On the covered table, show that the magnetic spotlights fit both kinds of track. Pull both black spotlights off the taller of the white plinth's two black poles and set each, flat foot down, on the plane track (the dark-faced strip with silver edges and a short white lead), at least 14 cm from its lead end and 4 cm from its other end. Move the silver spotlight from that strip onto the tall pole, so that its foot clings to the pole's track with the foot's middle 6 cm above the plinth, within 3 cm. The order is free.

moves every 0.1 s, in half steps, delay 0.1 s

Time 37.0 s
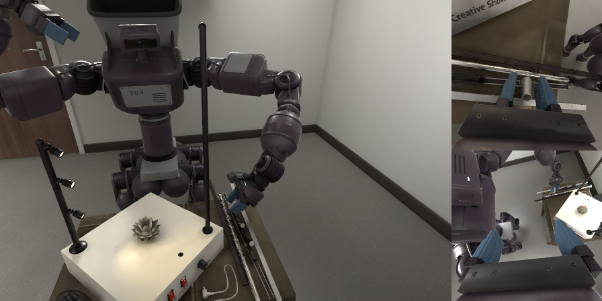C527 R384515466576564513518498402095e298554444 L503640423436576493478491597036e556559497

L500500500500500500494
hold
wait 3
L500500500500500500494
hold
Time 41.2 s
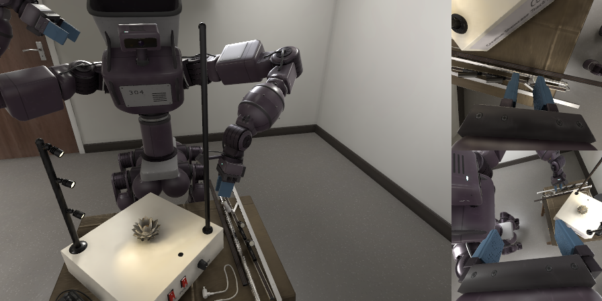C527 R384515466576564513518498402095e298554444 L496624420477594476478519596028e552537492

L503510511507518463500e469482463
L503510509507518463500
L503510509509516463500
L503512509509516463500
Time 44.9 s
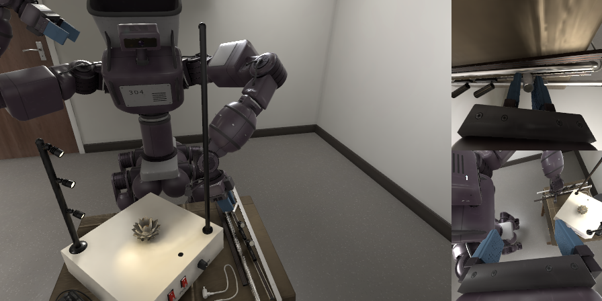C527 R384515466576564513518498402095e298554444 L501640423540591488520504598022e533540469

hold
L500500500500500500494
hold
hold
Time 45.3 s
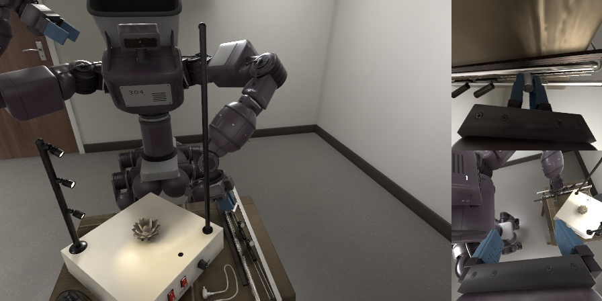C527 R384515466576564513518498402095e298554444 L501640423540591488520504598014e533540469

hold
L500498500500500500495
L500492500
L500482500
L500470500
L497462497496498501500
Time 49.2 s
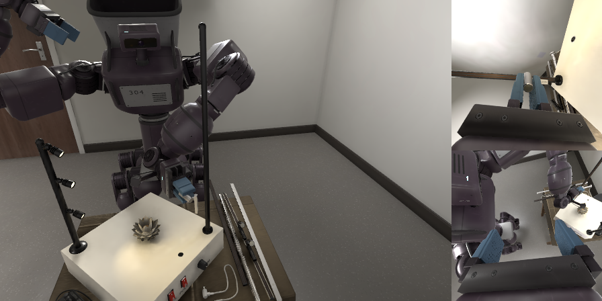C527 R384515466576564513518498402095e298554444 L474602389559513421491599510014e506538454

L506502495498502499500
L504502495
L506502495500502500509
L505500497500504500509
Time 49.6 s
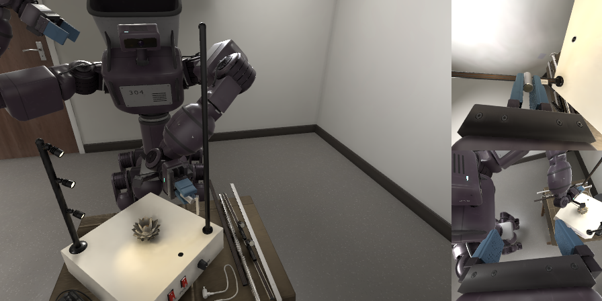C527 R384515466576564513518498402095e298554444 L475602388558512420492599509015e506538454

L505500497500504500509
L505500497
L503502497500502500509
L505502497
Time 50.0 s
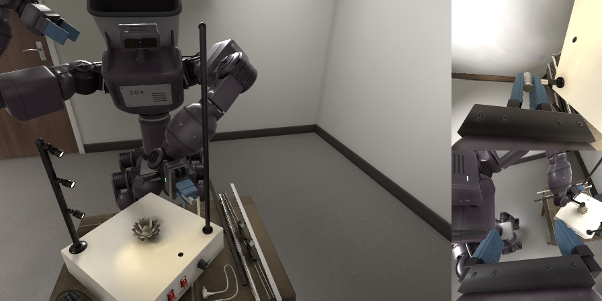C527 R384515466576564513518498402095e298554444 L476602387557512418492599509015e508538454

L505502497498502499500
L505500497498502499500
L505500497
L505500497500502500500
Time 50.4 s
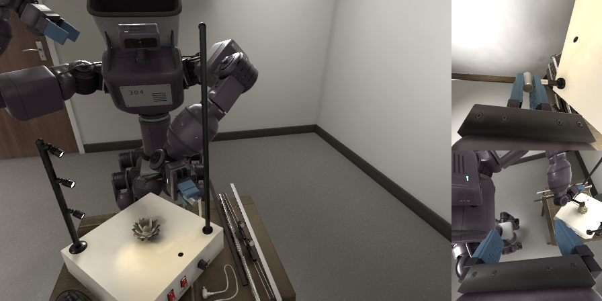C527 R384515466576564513518498402095e298554444 L477603387556511418492599508015e508538455

L504500499
L506500500
L509500499
L511500497
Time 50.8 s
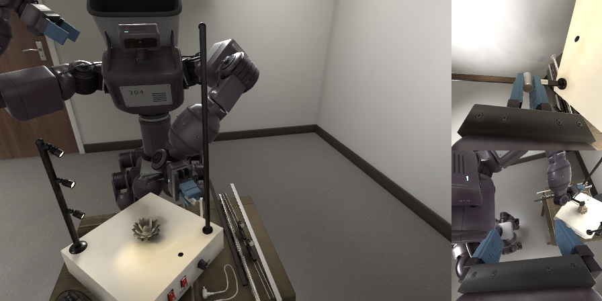C527 R384515466576564513518498402095e298554444 L478602386555511417493599508015e509538455

L509500499
L506500500500500500509
hold
L503502499500498500497
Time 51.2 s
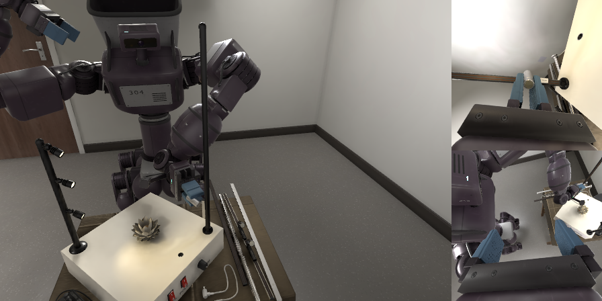C527 R384515466576564513518498402095e298554444 L480602386555511417493599508015e510538455

L503502499500498500509
L501498498500500500509
hold
hold
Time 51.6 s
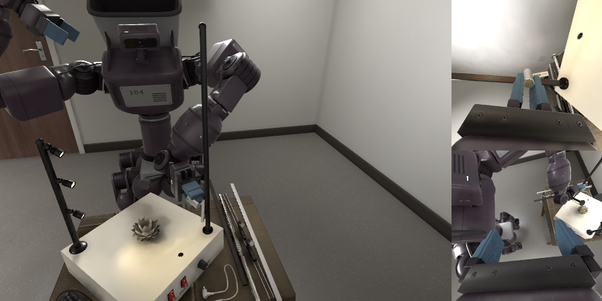C527 R384515466576564513518498402095e298554444 L480603386555511417493599508015e510538455

hold
hold
hold
L500500500500500500507
hold
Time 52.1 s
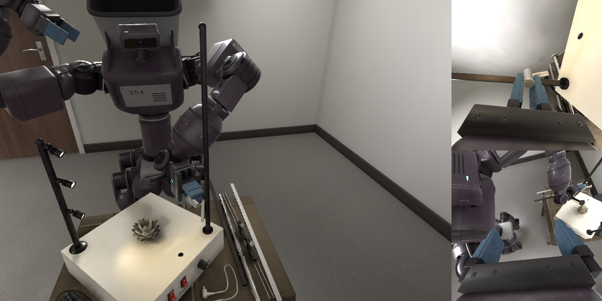C527 R384515466576564513518498402095e298554444 L480603386555511417493599508015e510538455

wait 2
L496500501
L491500501
L486498506501500503500
L482498511505504504500
L481496519508508507500
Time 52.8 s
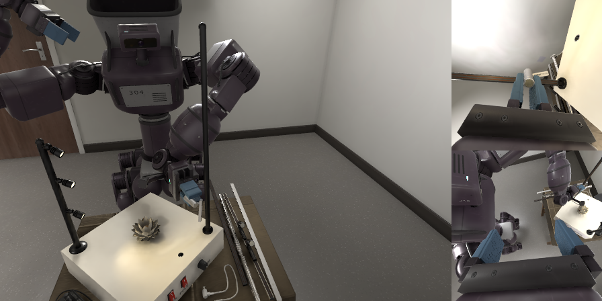C527 R384515466576564513518498402095e298554444 L478603387554512417492599509015e510538455

L483496526514512510500
L487496534518516516500
L493496537521520519500e543464530
L500498540523522520500
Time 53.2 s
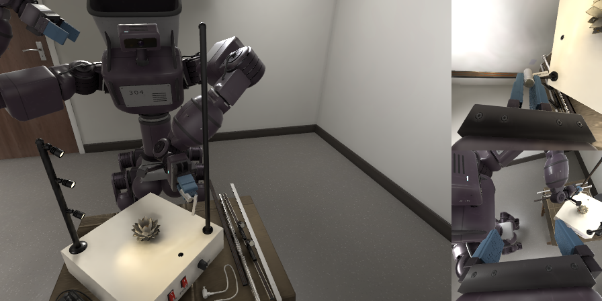C527 R384515466576564513518498402095e298554444 L475602394543527414484596522015e516533459

L505500539525522520500
L510502536525522522500
L513504531525522522500
L516504528525522522500
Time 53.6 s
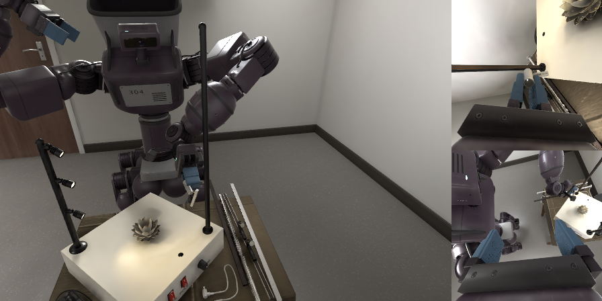C527 R384515466576564513518498402095e298554445 L476602400526544414476589539015e525528466

L517504526525522522500
L520506525526522523500
L522510524527524521500e561502561
L525510522525524520500e562510563
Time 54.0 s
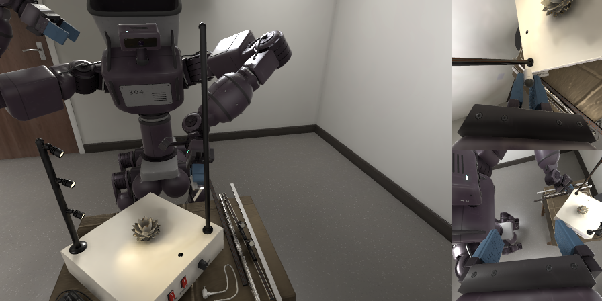C527 R384515466576564513518498402095e298554445 L480603405505562421471576558015e537525477

L529514522525522522500e553512558
L530512518525522522500e535498549
L528514517525522522500e527492542
L527514515523522520500e514484529
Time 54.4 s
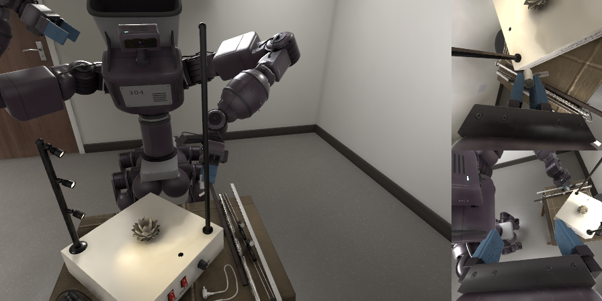C527 R384515466576564513518498402095e298554444 L485606410484573434472560574015e547526489

L525518514521520519500
L522514511518516516500
L518512510515512511500e487472496
L517508505510510509500e492486498
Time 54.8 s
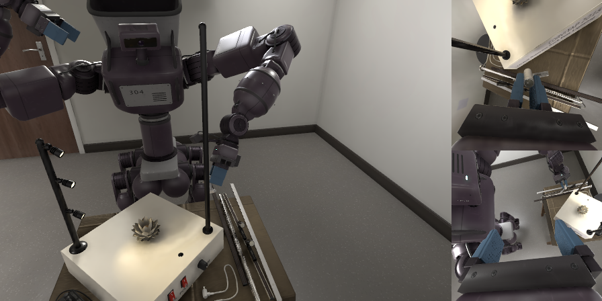C527 R384515466576564513518498402095e298554445 L490609412466578448475546585015e548521492

L516510503510508509500e507510504
L513508504510508509500e521528515
L517514512515512511500e533554523
L526518512520518517500e538570526
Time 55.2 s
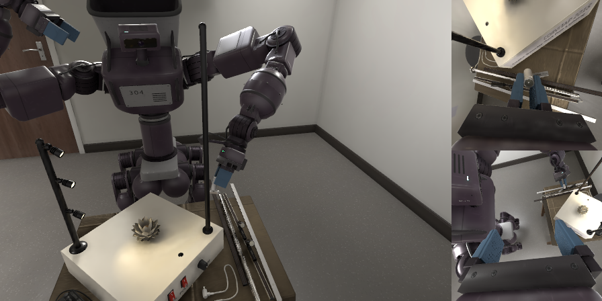C527 R384515466576564513518498402095e298554444 L493611413459580456478538590015e549522493

L531524516523522522500e535580523
L530530518525524522500e525574514
L530530518525524522500
L528530519525524522500
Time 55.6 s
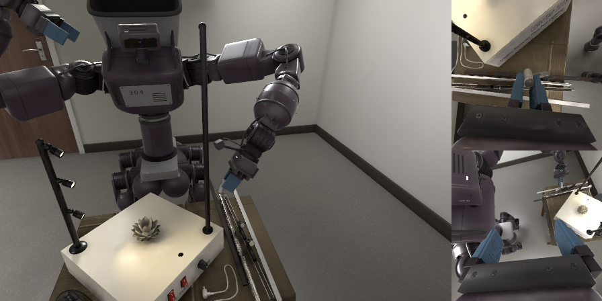C527 R384515466576564513518498402095e298554444 L499616416443579476488520597015e555536498

L526534518523522522500
L524538518523522522500
L520540517521518519500
L516544515516516515500
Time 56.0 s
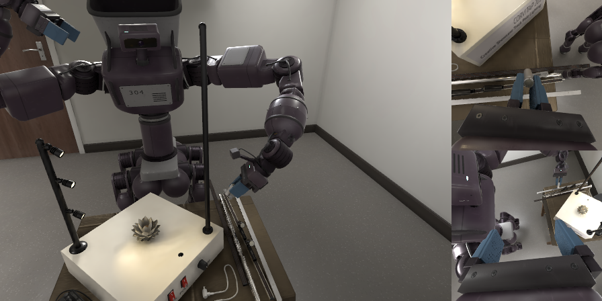C527 R384515466576564513518498402095e298554444 L505623420429571499501503600015e555546495

L511544512512512510500
L508540509509508505500
L503530503
L500522500
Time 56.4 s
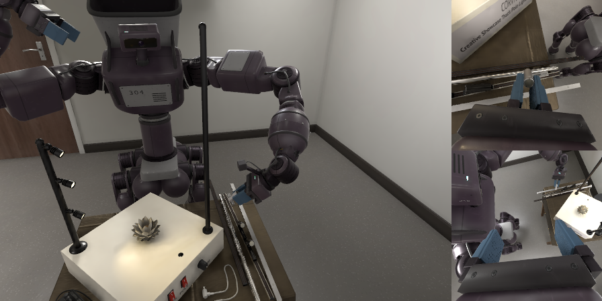C527 R384515466576564513518498402095e298554444 L507632422425565510509495600015e553555491

L500514500
hold
hold
hold
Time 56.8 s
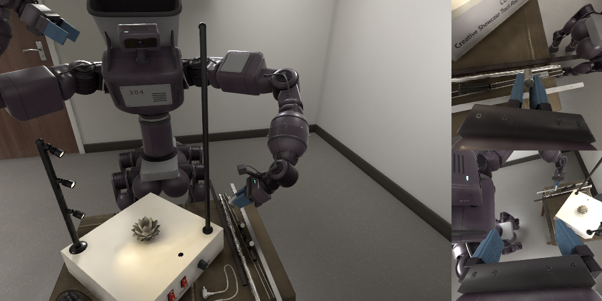C527 R384515466576564513518498402095e298554444 L507634422425566509509495600015e552556490

L500502500500500500509e497496497
R500500500 L500504500e497496495
L501504498
L501506498
L501504498500498500509
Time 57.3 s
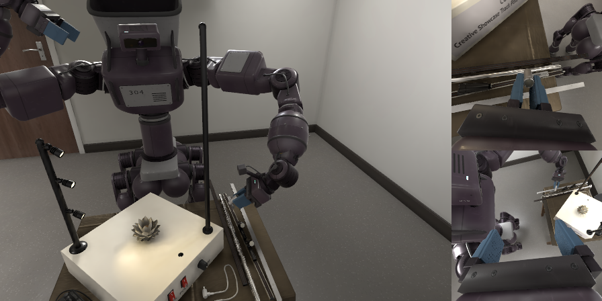C527 R384515466576564513518498402095e298554444 L507634422425566509509495600015e552556490

L499504502
L500504500500498500509
L500506500
L501506498
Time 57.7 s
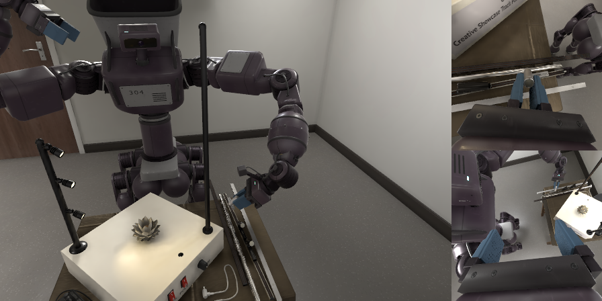C527 R384515466576564513518498402095e298554444 L507635422425566509508495600015e552556490

L500504500
L500504500
L500506500498500499500
L500506500
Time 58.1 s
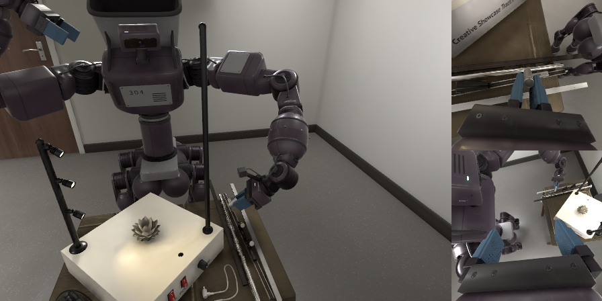C527 R384515466576564513518498402095e298554444 L507636422425566509507495600015e552557490

L500506500
L502504501
L502506501
L500508500
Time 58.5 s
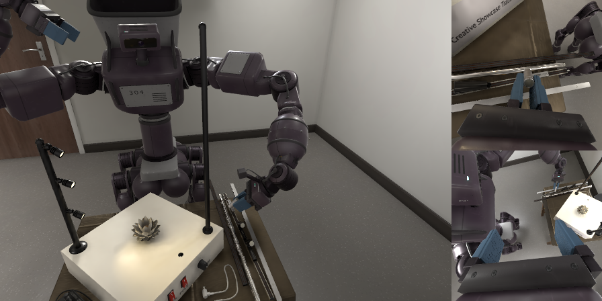C527 R384515466576564513518498402095e298554444 L507637422425566508507496600015e552557489

L500510500
L500508500
L500508500
L500504500500500500509
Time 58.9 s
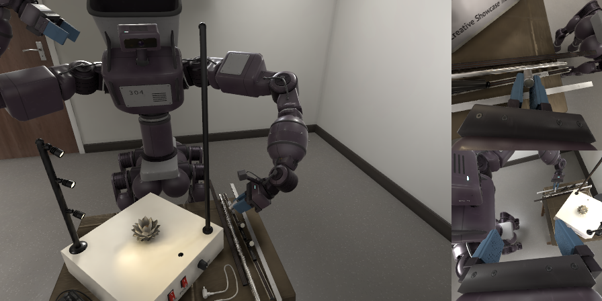C527 R384515466576564513518498402095e298554444 L507639422425566508507496600015e552559489

L500502500
hold
hold
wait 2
L500502500500500500513
